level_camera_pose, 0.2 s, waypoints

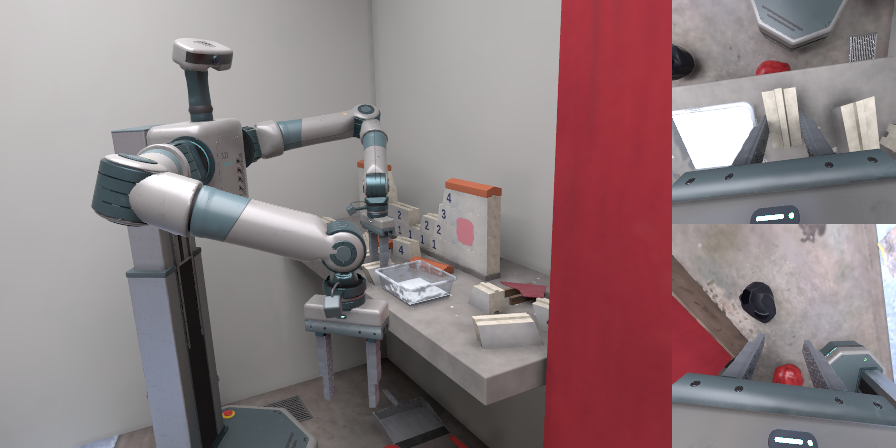R -6 492 768, 0 100 0, -93 0 36, 67. L 102 543 1538, 0 100 0, -42 0 91, 49. Base. Camera 592, -2 25 97, 100 6 0
R498623442500600500407500536067 L525636634500600500458500591049 B500500500

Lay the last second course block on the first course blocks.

R499623442500600500407500536067 L525635635499600500458500591039
